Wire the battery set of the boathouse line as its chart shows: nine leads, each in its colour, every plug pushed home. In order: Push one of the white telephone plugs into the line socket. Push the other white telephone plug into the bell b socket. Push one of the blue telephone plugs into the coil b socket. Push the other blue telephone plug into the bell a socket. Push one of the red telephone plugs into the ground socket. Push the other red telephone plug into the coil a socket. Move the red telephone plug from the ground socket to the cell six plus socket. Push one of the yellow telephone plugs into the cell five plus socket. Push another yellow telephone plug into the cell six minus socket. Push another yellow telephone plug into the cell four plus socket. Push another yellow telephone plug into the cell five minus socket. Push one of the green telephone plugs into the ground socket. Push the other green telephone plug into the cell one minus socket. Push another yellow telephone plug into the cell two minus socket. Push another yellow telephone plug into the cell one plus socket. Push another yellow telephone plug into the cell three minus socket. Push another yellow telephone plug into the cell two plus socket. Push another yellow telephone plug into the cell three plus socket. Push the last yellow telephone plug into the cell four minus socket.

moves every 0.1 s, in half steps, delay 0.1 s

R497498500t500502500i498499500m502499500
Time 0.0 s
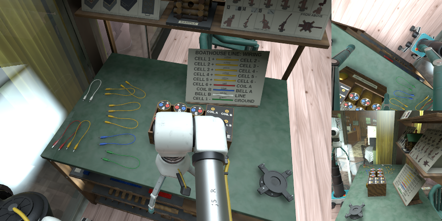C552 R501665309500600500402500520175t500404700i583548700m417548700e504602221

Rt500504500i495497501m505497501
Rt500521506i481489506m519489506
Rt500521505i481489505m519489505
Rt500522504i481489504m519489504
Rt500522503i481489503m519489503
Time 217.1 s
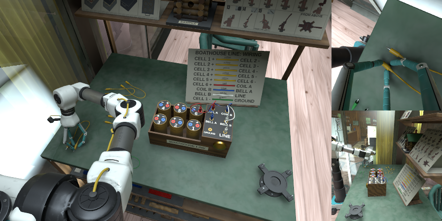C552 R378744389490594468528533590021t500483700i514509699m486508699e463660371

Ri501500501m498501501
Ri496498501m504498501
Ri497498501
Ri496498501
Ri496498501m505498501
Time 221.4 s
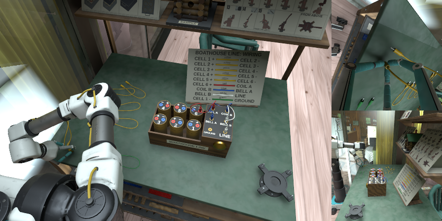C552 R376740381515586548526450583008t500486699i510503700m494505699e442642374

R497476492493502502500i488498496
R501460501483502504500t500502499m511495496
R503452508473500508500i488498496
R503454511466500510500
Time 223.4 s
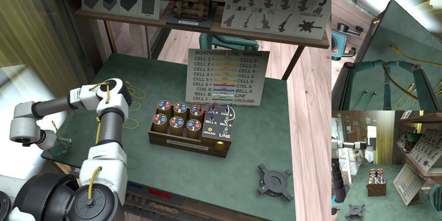C552 R375731380510595529528469591006t500483699i506502699m496504699e452639376

R497488500499500501500
R496474502497500503500
R494454503494500503500
R492438503492500503500
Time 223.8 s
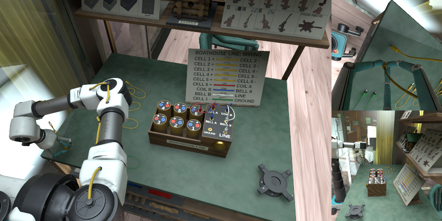C552 R375730380509595529528470591006t500483699i506502699m496504699e453638376

R487420505489500503500
R485404508486500503500e511466502
R485384511485500505500m506496497e517460502
R485368513483500504500t500505499m505495498e510454501
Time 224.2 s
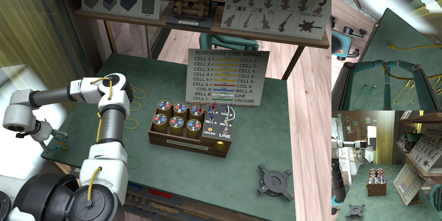C552 R373718381507597523529476593006t500483699i506502699m496504699e455633376

R491356519482500505500
R498352523482500505500
R514358532483500506500
R531370537485500505500
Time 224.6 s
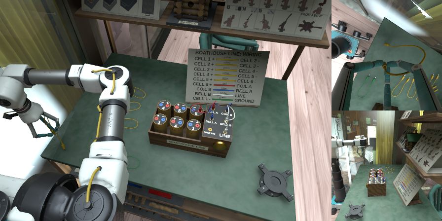C552 R372696383504599513530486595006t500484699i506502699m496504699e458625376

R550388546489500503500
R566406552492500503500
R586424560e574454487
R605442566e588450480
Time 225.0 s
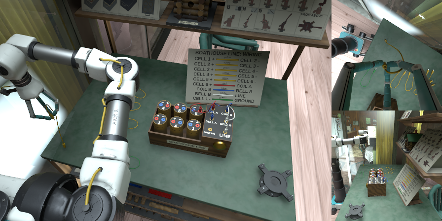C552 R379676390501600506530494595006t500484699i506503699m496504699e465617376

R624458575503500500500e601462476
R638474580506500497500
R648488584508500497500
R653494585508500497500
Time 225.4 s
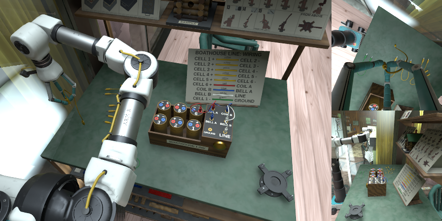C552 R398668402501600506530494595006t500484699i506503699m496504699e481610372

R653498585508500497500
R654498586510500495500
R654498586510500495500
R653498588510500495500
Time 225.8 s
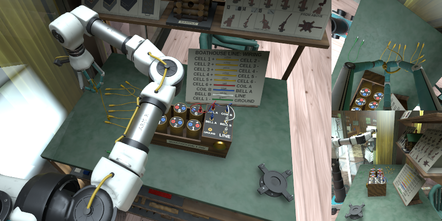C552 R424667417502599511529489595006t500484699i506503699m496504699e499611366

R653498585508500497500
R651498586508500497500
R654498586511502497500
R653498585511502497500
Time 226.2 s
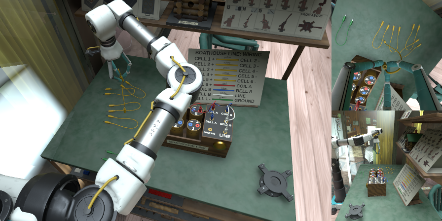C552 R450667432503599515529484594006t500484699i506503699m496504699e510612360

R651502584511500497500t500505498i494498498
R645506581510500495500
R635510577510500495500i494497498m506494497
R624510569508500497500t500505499i495497498m506495497
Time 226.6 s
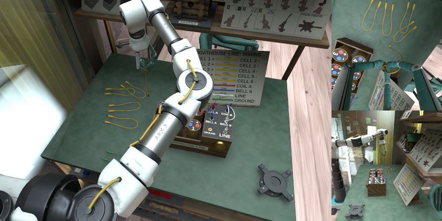C552 R476667447505598520529479593006t500484699i505503699m496505700e516614356

R606510559508500497500t500506499i494497498m507494497
R592510551i493497497
R574510540506500497500i494497498
R558510534506500497500t500505498i495498498m505495497
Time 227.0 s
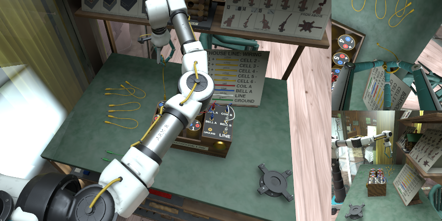C552 R496670459506597524529475592006t500484699i505502699m496504699e516615356

R544510523
R529510516
R515506508t500505499
R503504503503500500500
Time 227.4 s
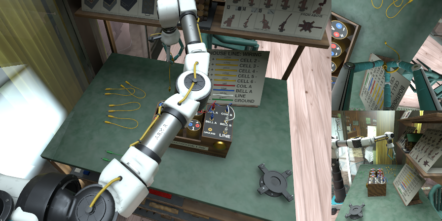C552 R505672464507596526529473592006t500484699i505503699m495505699e514616358

R499500499
hold
hold
hold
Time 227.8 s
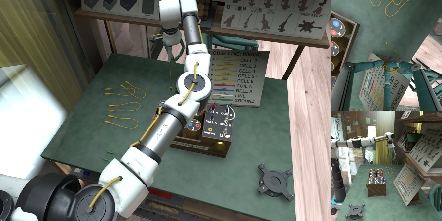C552 R506672465507596527529472592006t500484699i505503699m495505699e515617358

hold
hold
R496496496
hold
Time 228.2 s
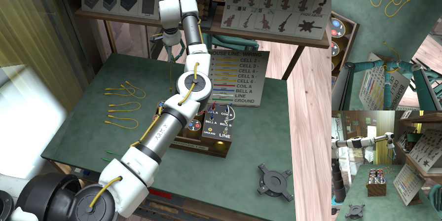C552 R506672465507596527529472592006t500484699i505503699m495505699e515617357

hold
hold
hold
hold
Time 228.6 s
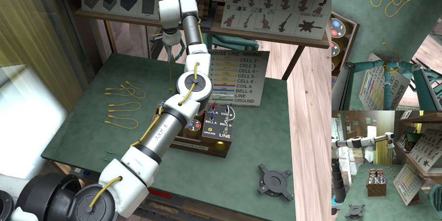C552 R506672464507596527529472592006t500484699i505503699m495505699e515617357

hold
R497522497
R497544494
R498568485494500500500
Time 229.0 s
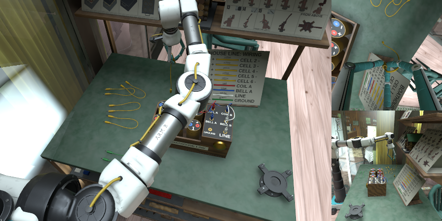C552 R506672464507596527529472592006t500484699i505503699m495505699e515617357

R499574475490500502500
R497578459486500503500
R498576446482500505500
R501568431482500505500
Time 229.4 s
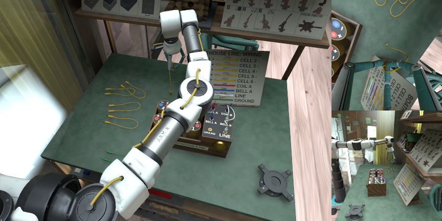C552 R506685461506597523529477593006t500484699i505503699m495505699e517622357

R506554416483500506500
R511536399488500508500
R515516386489500509500
R517506377492500509500
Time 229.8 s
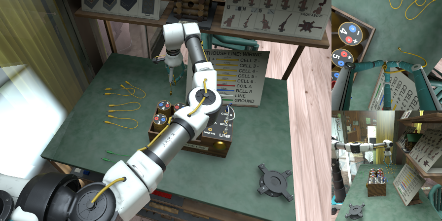C552 R507695448503599514530486594006t500484699i505503699m495505699e524627351

R516502379492500509500t500506498i494497497m507494497
R512506389t500507498i493496497m508494497
R504508406
R500508438t500506498i494497498m507494497
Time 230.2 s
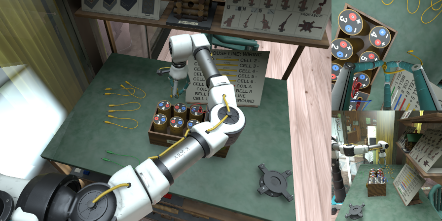C552 R510696428498599510530491595006t500484699i505502698m496504699e537629336

Rt500505499i495498499m505495498
hold
R496498499497498500500i495498498
Rm506495497
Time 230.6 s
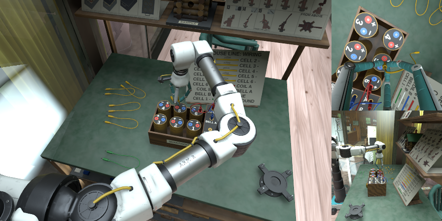C552 R510698420498600509530492595006t500484699i505503699m495505700e541630330

hold
hold
hold
R491502498t500506498i494497497m507494496
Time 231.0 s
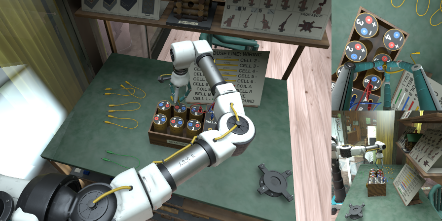C552 R510698420498600508530493595006t500484699i505503699m496505699e541630330

R486508498503502500500i493497497
R484512499
R490512499503500500500
R496510499
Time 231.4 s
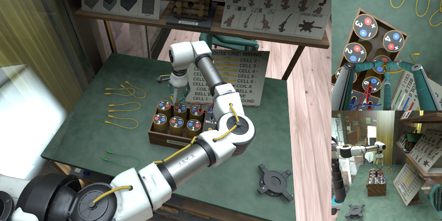C552 R508699421498600509530492595006t500484699i505502698m496505699e541631330

R497510497
R497510497
R497510497
hold
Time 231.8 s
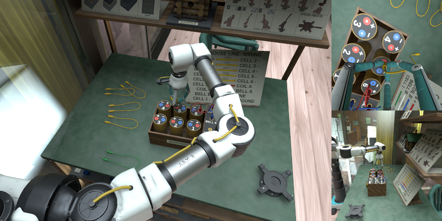C552 R508701421498600510530492595006t500484699i505503698m496505699e541632330

hold
Rt500507498i492496497m509493496
Rt500508498i491495497m510492496
Rt500509497i490495496m511492495
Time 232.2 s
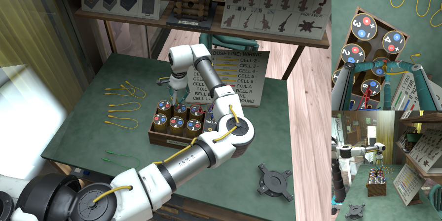C552 R508701421497599510530491595005t500484699i505502698m496505699e541632330

hold
R499504499
R499508499t500508498
R499512499
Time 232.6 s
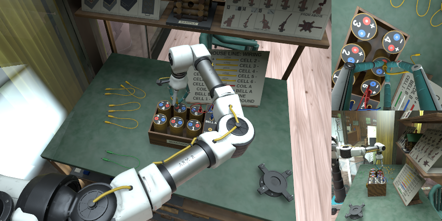C552 R508702421497599510530491595005t500485699i505503698m496505699e541632330

R499514499
R500514497500500500500
hold
hold
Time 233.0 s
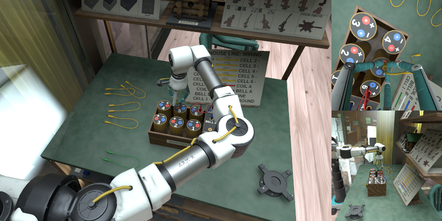C552 R508703421497599510530491595005t500485699i505502698m496505699e541632330

R499506499
hold
hold
Rm510491496
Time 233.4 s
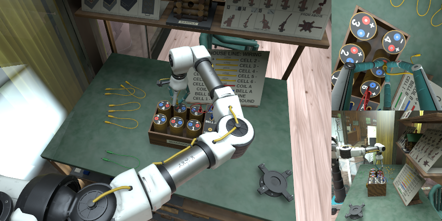C552 R508703421497599510530491595005t500485699i505502698m496505699e541633330

hold
hold
R500502497t500504499i494497498m506495498e501494499
R500500497t500501500i499500500m501500500
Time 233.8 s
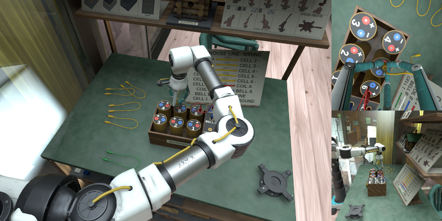C552 R508703421497599510530491595005t500485699i505502698m496505699e541633330

R498498496494500497500t500499500i501500500m499500500
R497498494490500496500t500499500i501501500m499501500
R494496495486500495500t500498500i501501500m498500500
R494494495484500496500
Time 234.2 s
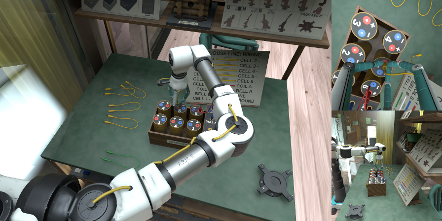C552 R508703420498600507530493595009t500483699i507503699m495506700e540631331

R495494493487500496500t500500499i500500499m499499499
Rt500502500i500499499
Rt500503500
Rt500504500i499498499m501498499
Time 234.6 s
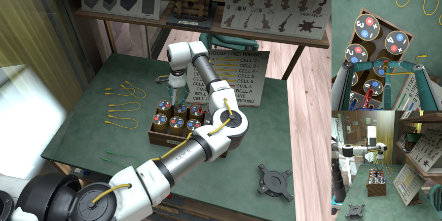C552 R508703419500600500530500595012t500483699i508505699m493507699e538630335

Ri499497499
Ri498497499
Rm501497499
Ri497496499
Rt500503501i501500500m498498500
hold
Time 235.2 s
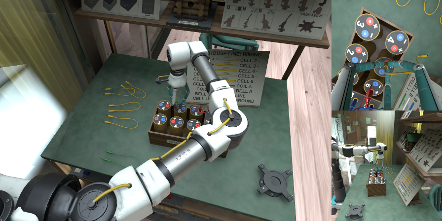C552 R508702419500600500530500595010t500486699i508505699m493507699e538630335

Rt500505498i491495497m509493497
Rt500512494i479488491m521488491
Rt500512494i479488490m522488490
Ri480489491
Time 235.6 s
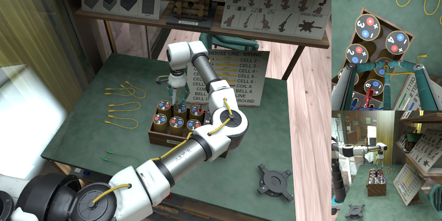C552 R508702419500600500530500595007t500489698i508505699m493506699e538630335

Rm520489491
hold
Rm520490491
hold
R497498497
R497500497
R497504497
R499508499
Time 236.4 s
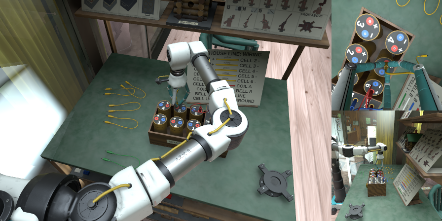C552 R508703419500600500530500595006t500489698i508505699m493506699e538630335

R499512499t500513495i479489490m522490489
R500518497t500515494i476487488m525488488
R500522497t500517494i473486487m527487487
R501524499t500518494i471485486m526485487
